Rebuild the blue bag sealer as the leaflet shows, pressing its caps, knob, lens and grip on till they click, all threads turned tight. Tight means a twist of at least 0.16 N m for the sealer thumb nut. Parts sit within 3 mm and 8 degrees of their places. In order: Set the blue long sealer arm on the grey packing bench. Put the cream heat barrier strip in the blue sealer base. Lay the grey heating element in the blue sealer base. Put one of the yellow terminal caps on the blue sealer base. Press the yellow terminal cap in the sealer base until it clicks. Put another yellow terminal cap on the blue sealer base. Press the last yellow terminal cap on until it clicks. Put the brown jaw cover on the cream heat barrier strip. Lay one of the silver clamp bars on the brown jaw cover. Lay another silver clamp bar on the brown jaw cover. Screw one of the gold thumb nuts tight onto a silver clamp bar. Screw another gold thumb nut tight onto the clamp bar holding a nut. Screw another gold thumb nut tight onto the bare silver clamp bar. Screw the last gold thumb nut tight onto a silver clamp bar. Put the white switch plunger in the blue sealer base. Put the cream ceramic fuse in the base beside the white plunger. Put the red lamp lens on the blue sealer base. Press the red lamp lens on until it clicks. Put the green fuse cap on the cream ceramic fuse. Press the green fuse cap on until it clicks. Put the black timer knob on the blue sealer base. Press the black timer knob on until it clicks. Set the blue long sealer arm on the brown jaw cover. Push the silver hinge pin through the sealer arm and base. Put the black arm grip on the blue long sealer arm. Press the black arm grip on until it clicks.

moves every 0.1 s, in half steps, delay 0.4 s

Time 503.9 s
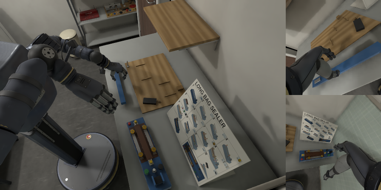C553 R450620337500600500595500470096t515488623i521606624m504606625r487607622l472604602e407580266 L440711447498600499404497472046t515483624i523423625m507423625r490460566l479461560e345657475

hold
hold
hold
hold
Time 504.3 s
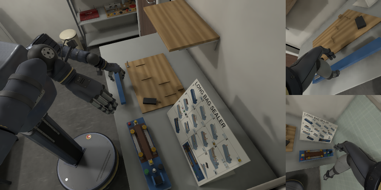C553 R451620337500600500595500470096t515488623i521606624m504606625r487607622l472604602e407580266 L439712447500600500404500472046t515483624i523423625m507423625r490460566l479461560e340659472

hold
L498498502
L498496502
hold
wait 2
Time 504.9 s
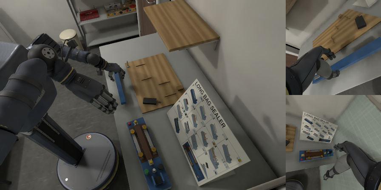C553 R451620337500600500595500470096t515488623i521606624m504606625r487607622l472604602e407580266 L439712447500600500404500472046t515483624i523423625m507423625r490460566l479461560e340659472

Le495512487
Le486536462
Le482554441
Le484558431
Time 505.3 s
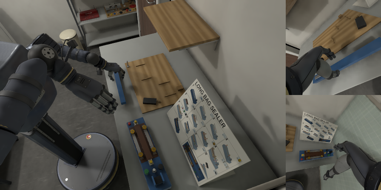C553 R451620337500600500595500470096t515488623i521606624m504606625r487607622l472604602e407580266 L439711447500600500404500472046t515483624i523423625m507423625r490460566l479461560e340658472

Le487556428
Le494556425
Le499550428
Le502532453
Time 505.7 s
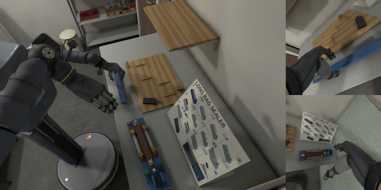C553 R451620337500600500595500470096t515488623i521606624m504606625r487607622l472604602e407580266 L439712447500600500404500472046t515483624i523423625m507423625r490460566l479461560e338665465

hold
hold
hold
hold
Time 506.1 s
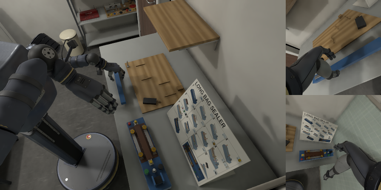C553 R451620337500600500595500470096t515488623i521606624m504606625r487607622l472604602e407580266 L439711447500600500404500472046t515483624i523423625m507423625r490460566l479461560e336678447

hold
hold
L500510500500502500500
L498520502
L498532502500502500500
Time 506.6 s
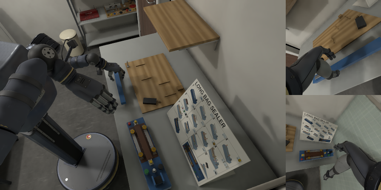C553 R451620337500600500595500470096t515488623i521606624m504606625r487607622l472604602e407580266 L439711447500600500404500472046t515483624i523423625m507423625r490460566l479461560e336678447

L498538502500502500500
L498534500e492496498
L500522500e496492507
L500508500e498494508
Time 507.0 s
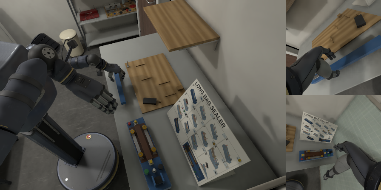C553 R451620337500600500595500470096t515488623i521606624m504606625r487607622l472604602e407580266 L438715447500600500404500473046t515483624i523423625m507423625r490460566l479461560e335678446

hold
hold
L500500500
Lt500495500i500504500m500504500
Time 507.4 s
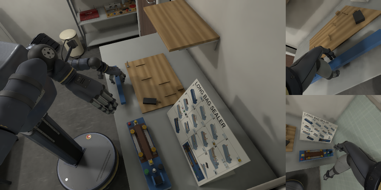C553 R451620337500600500595500470096t515488623i521606624m504606625r487607622l472604602e407580266 L438721447500600500404500474046t515483624i523423625m507423625r490460566l479461560e335677447

Lt500494500i500505500m500505500
Li500505500m500505500
Lt500495500i500505500m500505500
Lt500496500i500505500m500505500
Lt500496500i500505500m500505500
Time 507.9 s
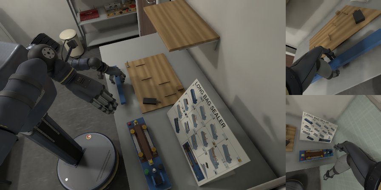C553 R451620337500600500595500470096t515488623i521606624m504606625r487607622l472604602e407580266 L438721447500600500404500473039t515480625i523426625m507426625r490460566l479461560e335677447

Lt500501500i500505500m500505500
Lt500493498i500503499m500503499l500500499
Lt502479494i499509497m499509496r500500497l500500497
Lt503466488i498514496m499513494
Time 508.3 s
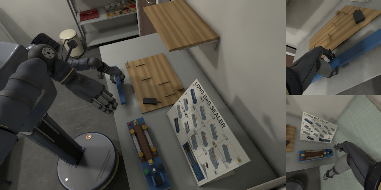C553 R451620337500600500595500470096t515488623i521606624m504606625r487607622l472604602e407580266 L438721447500600500404500473030t515476625i524431626m507431626r490460566l479461560e335677447

Lt504465486i498516495m499515493r500500497l501500497
Lt504465486m499516493r500500497l501500498
Li498517494l501500498
Lr500500497l500500498
Ll500500498
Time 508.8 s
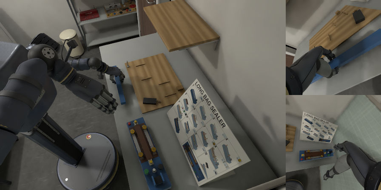C553 R451620337500600500595500470096t515488623i521606624m504606625r487607622l472604602e407580266 L438721447500600500404500473026t515474624i523433625m506433625r491460563l479461557e334677447

L500498500r499500497l500500498
L500494500
L500490500r500499498l500499498
L502484500
L504476499
L517466496r499499499l500499499
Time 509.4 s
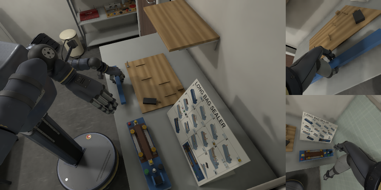C553 R451620337500600500595500470096t515488623i521606624m504606625r487607622l472604602e407580266 L438721447500600500404500474026t515474624i523433625m506433625r490460559l479460553e334677447

L533458489500498498500
L553454473500496498500
L565456455500496500500r500498499
L573458438500496498500
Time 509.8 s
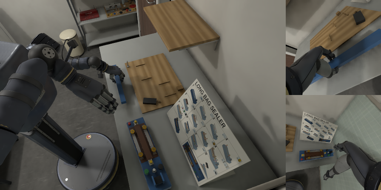C553 R451620337500600500595500470096t515488623i521606624m504606625r487607622l472604602e407580266 L439717447500600500404500473026t515474624i523433625m506433625r491459557l479459552e337677448

L571462427500494498500
L567466418500494498500
L563470415
L558472410500498498500
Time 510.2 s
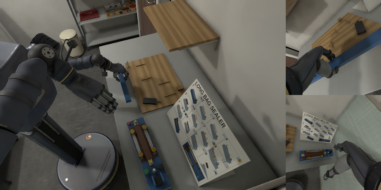C553 R451620337500600500595500470096t515488623i521606624m504606625r487607622l472604602e407580266 L451708441501600500404501471026t515474624i523433625m506433625r490458556l478459551e354686449

L555476407500496498500
L551476405
L547476404500498500500
L544478401500498498500
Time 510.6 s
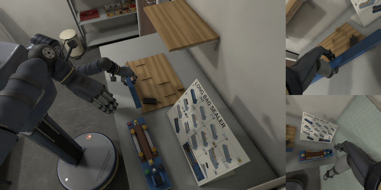C553 R451620337500600500595500470096t515488623i521606624m504606625r487607622l472604602e407580266 L463703425502600501405502468026t515474624i523433625m506433625r490457556l478459551e372692443

L540478400498498498500e575492445
L536478399e577484455
L534480399e569482445
L530482396500498498500
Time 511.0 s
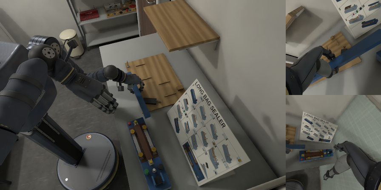C553 R451620337500600500595500470096t515488623i521606624m504606625r487607622l472604602e407580266 L476698403502600501406503466026t515474624i523433625m506433625r490457556l478459551e395695425

L527482395
L521480394
L517482393
L513482392e534470428
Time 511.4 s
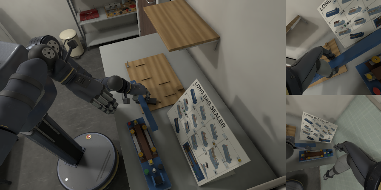C553 R451620337500600500595500470096t515488623i521606624m504606625r487607622l472604602e407580266 L484694381503600501407503465026t515474624i523433625m506433625r490457556l478459551e409691413

L507484391498502500500e544462446
L500486394e551458462
L493490400498502502500e552454468
L486496415e541460472
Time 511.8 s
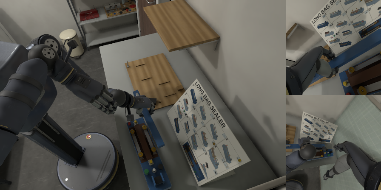C553 R451620337500600500595500470096t515488623i521606624m504606625r487607622l472604602e407580266 L488691358503600502407504464026t515474624i523433625m506433625r490457556l478459551e417686396

L482504433497502503500e531468480
L481512457497502503500e520480492
L484516478497502503500e514490503
L491510494e507496506
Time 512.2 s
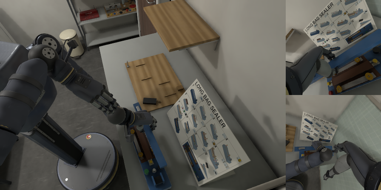C553 R451620337500600500595500470096t515488623i521606624m504606625r487607622l472604602e407580266 L488689336503600501406503465026t515474624i523433625m506433625r490457556l478459551e427677389

L498502502500500502500t503466486i498518494
hold
hold
hold
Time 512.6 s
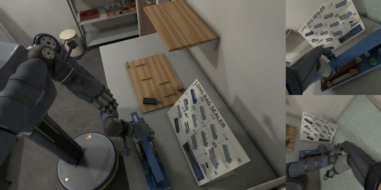C553 R451620337500600500595500470096t515488623i521606624m504606625r487607622l472604602e407580266 L485692328501600500406501466026t515474624i523433625m506433625r490457556l478459551e430674388

hold
hold
L498496502
hold
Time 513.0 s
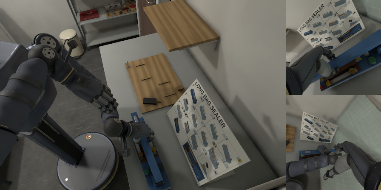C553 R451620337500600500595500470096t515488623i521606624m504606625r487607622l472604602e407580266 L485692328500600500406500466026t515474624i523433625m506433625r490457556l478459551e430674388

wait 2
L500500500
L500504500e505498505
L500508500e509496508
L500506500e510494510
L500506500e509496508
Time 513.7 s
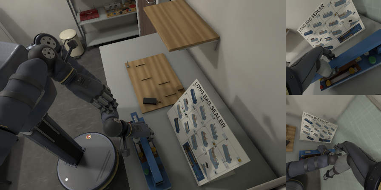C553 R451620337500600500595500470096t515488623i521606624m504606625r487607622l472604602e407580266 L484692328500600500406500466026t515474624i523433625m506433625r490457556l478459551e430674388

L500506500e503498505
L498504500
L498500500
hold
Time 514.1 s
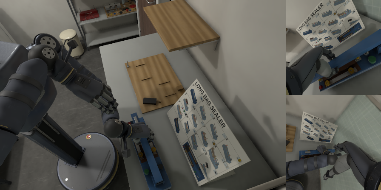C553 R451620337500600500595500470096t515488623i521606624m504606625r487607622l472604602e407580266 L484694328500600500406500466026t515474624i523433625m506433625r490457556l478459551e431674390

hold
L498504502498500500500
L498510502
L498514502498498500500
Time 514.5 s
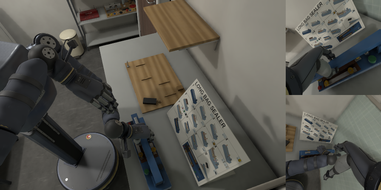C553 R451620337500600500595500470096t515488623i521606624m504606625r487607622l472604602e407580266 L485696328500600500406500466026t515474624i523433625m506433625r490457556l478459551e432674390

L498512500
L498510500
L500510500
L500510500
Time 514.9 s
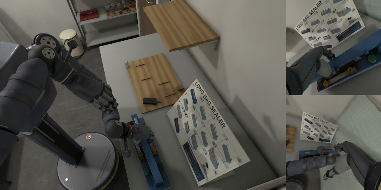C553 R451620337500600500595500470096t515488623i521606624m504606625r487607622l472604602e407580266 L484698328500600499406500465026t515474624i523433625m506433625r490457556l478459551e431675391

L500510500
hold
hold
hold
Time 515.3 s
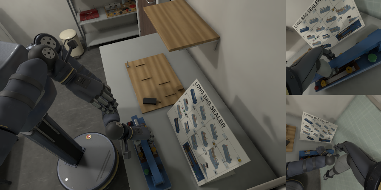C553 R451620337500600500595500470096t515488623i521606624m504606625r487607622l472604602e407580266 L484700328500600499406500465026t515474624i523433625m506433625r490457556l478459551e430675391

L498500502t503474491i498514496m500512495
L498498502t501491498i499505499m500504499
Lt500501500i500499500m500499500
L500494500t500502500i500498500m500498500
L500488500t500503500i500497500m500497500
L500482500t500503500i500496500m500496500
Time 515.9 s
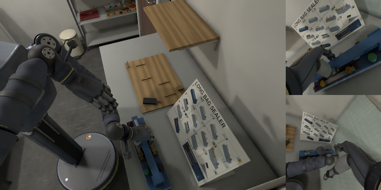C553 R451620337500600500595500470096t515488623i521606624m504606625r487607622l472604602e407580266 L484701328501600499406500465027t515474624i523433625m506432625r490457556l478459551e429676391

L500474500t500508500i500493500m500493500r500502504l500500503
L500464500t500506500i500495500m500495500r500501503l500501503
L500462500r500502507l501502506
L500466500t501500500l500501504
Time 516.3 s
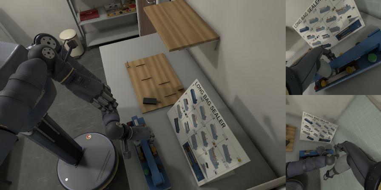C553 R451620337500600500595500470096t515488623i521606624m504606625r487607622l472604602e407580266 L484699328500600499406500465034t514478624i523429625m506429625r490457556l478459551e430675391

L500480500r500500504l500500503
L500492500r500500502l500500502
Lr500500502
hold
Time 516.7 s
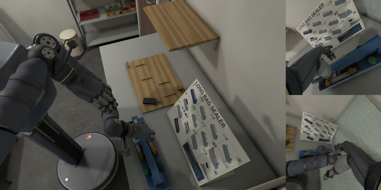C553 R451620337500600500595500470096t515488623i521606624m504606625r487607622l472604602e407580266 L484692328500600499406500465045t514483624i523424625m506424625r490460563l478460557e432673390

Ll501500501
hold
Lt500501500i500498500m500501500
Lt500507501i499491501m499510495
Lt500517501i496481501m499523480
Lt500524499i495477499m500529462
Lt500522498i494481497m501520459l500501500
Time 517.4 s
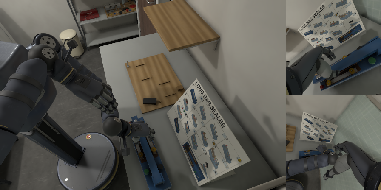C553 R451620337500600500595500470096t515488623i521606624m504606625r487607622l472604602e407580266 L484691328500600499406500465044t515483624i523424625m506424625r490459566l479460559e432673389

Li495490497m501508476
Lm501502491
Lm500500495
Li500499500
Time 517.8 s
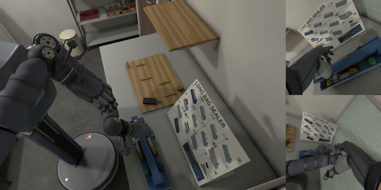C553 R451620337500600500595500470096t515488623i521606624m504606625r487607622l472604602e407580266 L484691328500600499406500465061t515503625i519401626m505453594r490459566l479460559e432673390

Lm500500497
hold
hold
L508492510502502498500t500487502i500508502
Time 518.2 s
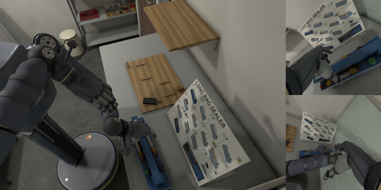C553 R451620337500600500595500470096t515488623i521606624m504606625r487607622l472604602e407580266 L484691328500600499406500465072t515512623i515395624m506456576r490459566l479461559e432673390

L518484522503504497500t500483502i500512502
L526486542505508497500t500486501i500512501e520496539
L528496561507510497500t500490500i500511500e518500557
L527504582509512496500t500491500i500511500e511506574
L521508594511512498500t500489500i500511500e504508585
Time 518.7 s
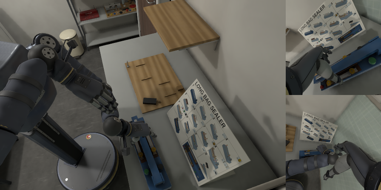C553 R451620337500600500595500470096t515488623i521606624m504606625r487607622l472604602e407580266 L486690329501600500406501466062t515505624i515399625m506457575r490459566l479461559e433672391

L511512601513510499500t500490500i500511500
L505514601514508501500t500491500i500511500
L499518602514508501500t500492500i500505500
L495518601514506501500t500498500i500506500
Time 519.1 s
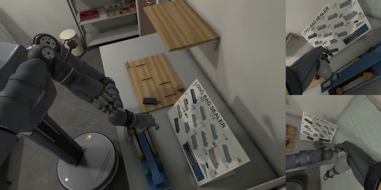C553 R451620337500600500595500470096t515488623i521606624m504606625r487607622l472604602e407580266 L491689344504600505404505473039t515490625i515415626m506457575r490459566l479461559e436673406

L491518600514504503500t500497500e481496588
L487518599516502503500t501492498i501511498m500500499
L483518601516502503500t500498499i500502499m500499500
L477520597516502503500m500499500
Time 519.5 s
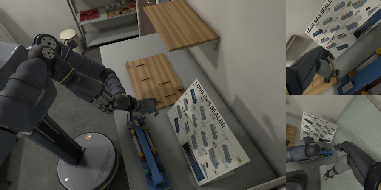C553 R451620337500600500595500470096t515488623i521606624m504606625r487607622l472604602e407580266 L492692363504599513402507479024t515480625i515426626m506457574r490459566l479461559e434675420

L475518597515500505500i499496501m500500501
L473518597515498505500
L471518598515498505500e465472576
L471520598515498505500e463466576
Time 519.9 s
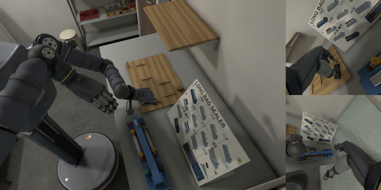C553 R451620337500600500595500470096t515488623i521606624m504606625r487607622l472604602e407580266 L490696385503597524402507482014t516474624i516434624m506456574r490459566l479461559e429674439

L469518596515496505500e463464570
L467518595517494506500e461462565
L465518595517494506500e462456561
L466518593515494505500e465450560
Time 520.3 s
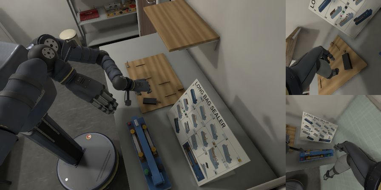C553 R451620337500600500595500470096t515488623i521606624m504606625r487607622l472604602e407580266 L483700409499593536402506483019t515477624i515430625m506456575r490459566l479461559e419668460

L463516594515494505500
L463516594515494505500
L463518594517492508500
L461518594517492508500
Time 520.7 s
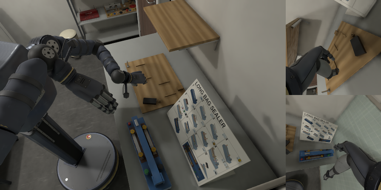C553 R451620337500600500595500470096t515488623i521606624m504606625r487607622l472604602e407580266 L477704428495589545402504480019t515477624i515430625m506456575r490459566l479461559e413661470

L462518592515492507500
L462518592515492507500
L464518592515490507500
L465520589513490507500
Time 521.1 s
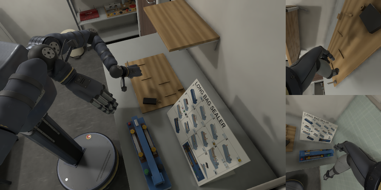C553 R451620337500600500595500470096t515488623i521606624m504606625r487607622l472604602e407580266 L468708451488582556403502475019t515477624i515430625m506456575r490459566l479461559e405645483

L470520575511492504500
L476520562509496504500
L484518544505498503500
L490514528502498500500
